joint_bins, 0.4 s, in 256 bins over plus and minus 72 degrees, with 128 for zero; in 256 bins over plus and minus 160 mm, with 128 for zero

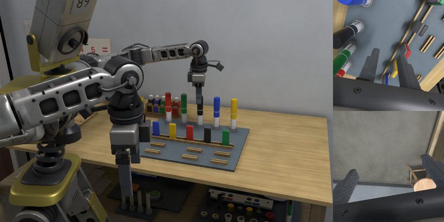R joints 9 110 12 120 118 -98 32, 301 -364 1128, 0 0 -100, 0 100 0, 110. L joints 79 65 -70 89 -95 101 18, 460 392 1000, 0 1 -100, -9 -100 -1, 32. Torso joints 426. Base. Camera 423 -987 1524, -7 92 -38, 100 6 -4

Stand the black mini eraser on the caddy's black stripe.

128 128 128 128 128 128 128 255 123 111 124 125 122 121 126 74 128 128 128 128
